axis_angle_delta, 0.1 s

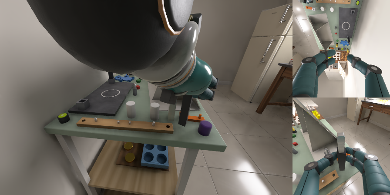R 386 -199 140, 51 -70 -50, -80 -60 2, 15, tips 0 -16 145, 12 16 146, -12 16 146. L 576 -3 532, 38 -18 -91, 42 91 0, 28, tips 0 23 145, 12 -22 147, -12 -22 147. Base. Head -18 28. Camera 192 -28 241, 84 -27 -47, -31 -95 0

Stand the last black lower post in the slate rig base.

right position: 2.2 3.0 3.1; rotation: -0.03 -0.10 0.99 3.1; gripper: 0.1; thumb: 0.0 1.0 -0.4; index: 0.0 -0.7 -0.2; middle: 0.0 -0.7 -0.2
left position: 0.0 0.0 0.0; gripper: 2.8; thumb: 0.0 0.0 0.0; index: 0.0 0.0 0.0; middle: 0.0 0.0 0.0
